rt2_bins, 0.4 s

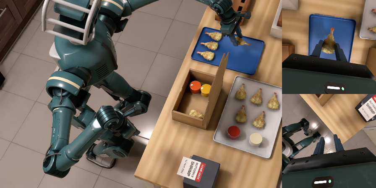R 376 -298 208, 19 32 -93, 86 -51 -1, 30. L 621 319 79, 40 -5 -92, -15 -99 -1, 40. Base. Camera 781 -859 1563, -27 45 -85, 93 36 -11

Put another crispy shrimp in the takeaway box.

0 128 128 128 128 128 128 185 83 79 149 129 129 134 166 128 128 128
